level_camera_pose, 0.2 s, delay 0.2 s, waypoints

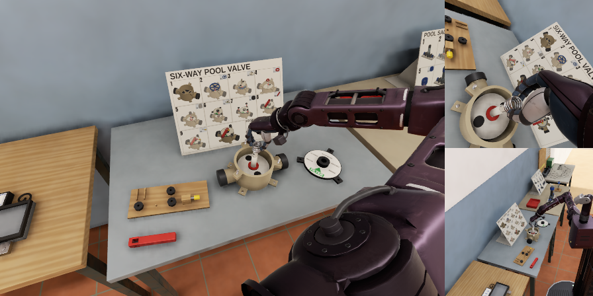R 103 479 440, 1 100 0, -75 1 67, 22, tips 13 21 104, 20 55 105, 5 55 105, -8 35 47, -18 35 43. Base. Camera 1456, 0 75 67, 100 0 0
R526620360501600500425501567022t500500500i500500500m500500500r500500500l500500500 B500500500

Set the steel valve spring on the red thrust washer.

R525624360501600500425501566009t501512497i499492498m500494498r500499501l501499500
